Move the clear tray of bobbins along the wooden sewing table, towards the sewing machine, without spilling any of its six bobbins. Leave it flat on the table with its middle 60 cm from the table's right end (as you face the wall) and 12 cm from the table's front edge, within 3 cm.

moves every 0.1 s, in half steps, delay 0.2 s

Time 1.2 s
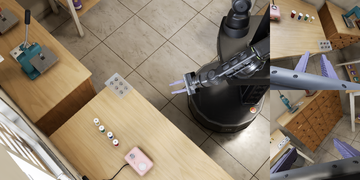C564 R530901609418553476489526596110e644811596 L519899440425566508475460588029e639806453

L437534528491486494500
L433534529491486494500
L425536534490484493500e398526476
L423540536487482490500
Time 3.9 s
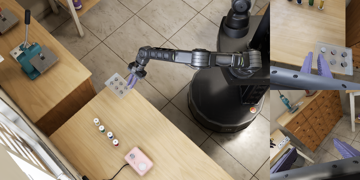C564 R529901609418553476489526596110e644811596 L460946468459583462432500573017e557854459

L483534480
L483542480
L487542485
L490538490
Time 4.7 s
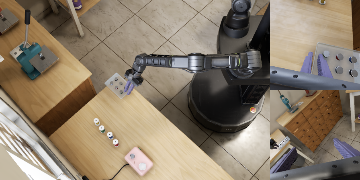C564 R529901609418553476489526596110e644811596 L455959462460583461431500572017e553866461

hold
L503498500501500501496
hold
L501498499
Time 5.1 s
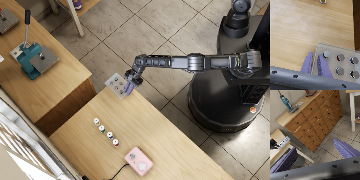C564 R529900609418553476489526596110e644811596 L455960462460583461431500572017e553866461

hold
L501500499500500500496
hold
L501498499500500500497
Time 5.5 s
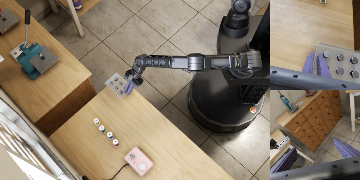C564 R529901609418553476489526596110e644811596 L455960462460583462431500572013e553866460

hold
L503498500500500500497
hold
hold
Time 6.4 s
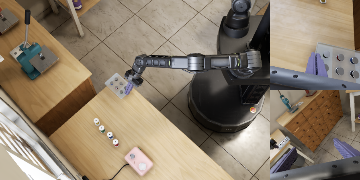C564 R529901609418553476489526596110e644811596 L455960462460583462431500572002e553866460

hold
L508498489
L518498476
L533498457
L546498441
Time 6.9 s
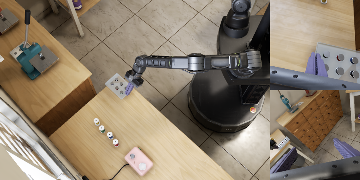C564 R529901609418553476489526596110e644811596 L456960461460583462431500572002e553866460

L557498427
L561498420
L564498417
L564498417
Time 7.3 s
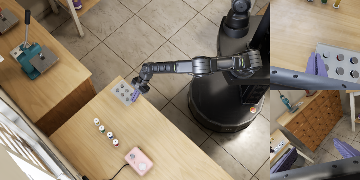C564 R529901609418553476489526596110e644811596 L466960447459583462431500573002e557856450

L564498417
L564500417
L564500417
L564498417
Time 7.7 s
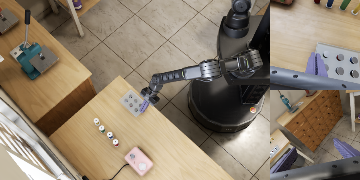C564 R529900609418553476489526596110e644811596 L479960429460583462431500572002e566847439

L563498416
L564498417
L563498419
L563498419
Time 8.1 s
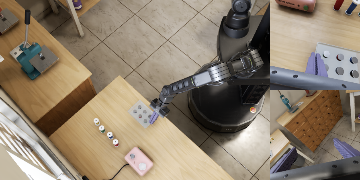C564 R529900609418553476489526596110e644811596 L493960410460583462431500572002e575840431

L564500417
L564500417
L564498417
L564498417
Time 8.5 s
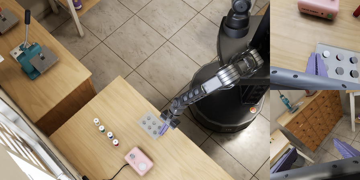C564 R529900609418553476489526596110e644811596 L507960392460583462431500572002e583836425

L564498417
L563498419
L560498421
L557498427
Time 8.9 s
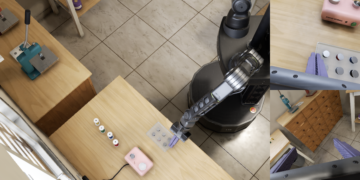C564 R529900609418553476489526596110e644811596 L521960373460583462431500572002e592835419

L551498436
L542498446
L529498461
L518498479
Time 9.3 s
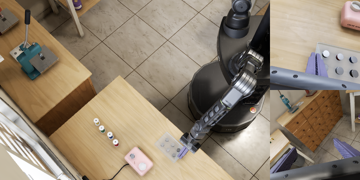C564 R530900609418553476489526596110e644811596 L532960358460583462431500572002e600835413

L510498490
hold
hold
hold
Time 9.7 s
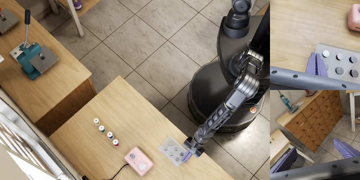C564 R530900609418553476489526596110e644811596 L536960353460583462431500572002e603836411

hold
hold
L500498503
hold
L500498503
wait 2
L500498500500500500513
hold
L501498501
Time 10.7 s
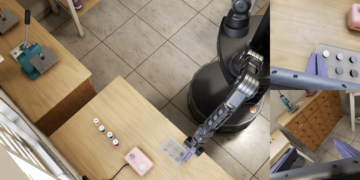C564 R530900609418553476489526596110e644811596 L535960354460583462431500572002e603836411

hold
hold
hold
L501494501
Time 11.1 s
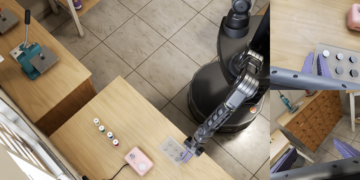C564 R530900609418553476489526596110e644811596 L535960354460583462431500572015e602836411

L501480501
L504462504500500500540
L514438511500500500540
L521418521500500500540
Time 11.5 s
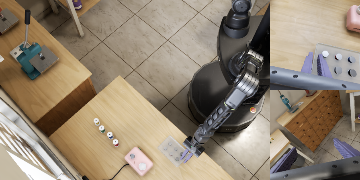C564 R530900609418553476489526596110e644811596 L535957354460583462431500572015e602835413

L527416527500500500540
L531420528500500500540
L530434526500500500540
L524450521500500500540
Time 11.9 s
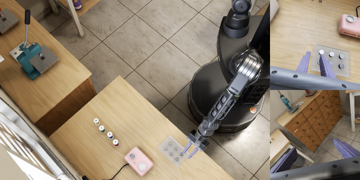C564 R530900609418553477489526596110e644811596 L540940358460583462431500573033e604822425

L516472513501500499534
L509490506
L503498500e504498499
hold
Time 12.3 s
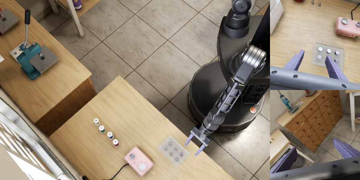C564 R530900609418553476489526596110e644811596 L544931362459583462431500573069e608815435

hold
hold
hold
hold
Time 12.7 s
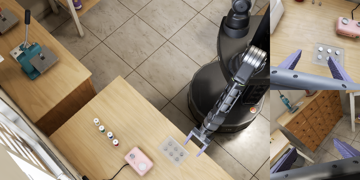C564 R530900609418553476489526596110e644811596 L545931362460583462431500573080e609815435

hold
hold
hold
hold
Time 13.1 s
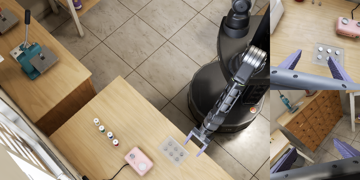C564 R530900609418553476489526596110e644811596 L544931362460583462431500573080e609815435

hold
hold
hold
hold
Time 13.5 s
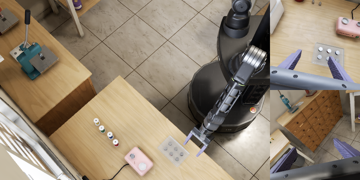C564 R530900609418553476489526596110e644811596 L544931362460583462431500573080e609815435

done
